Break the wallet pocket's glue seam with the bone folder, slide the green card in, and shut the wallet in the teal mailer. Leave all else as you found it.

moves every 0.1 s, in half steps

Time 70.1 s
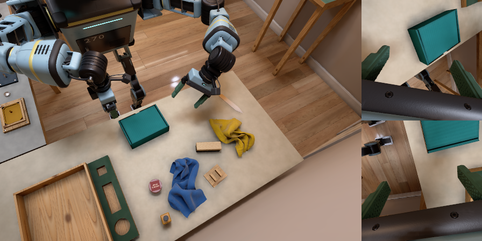C562 R447673353496600506548507413109e372616358 L519673360448581473415449510107e547636451

L505492511
hold
hold
hold
hold
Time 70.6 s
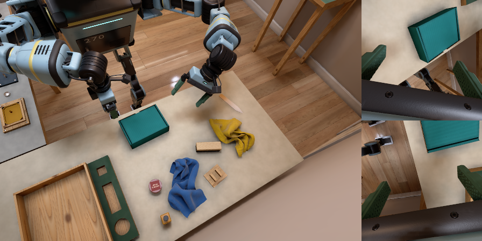C562 R447673353496600506548507413109e372616358 L519673361448581473415449510110e547636452

hold
hold
hold
hold
hold
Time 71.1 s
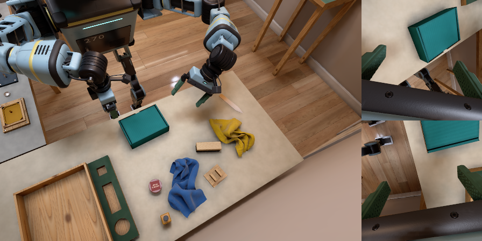C562 R447673353496600506548507413109e372616358 L519673361448581473415449510110e547636452

done
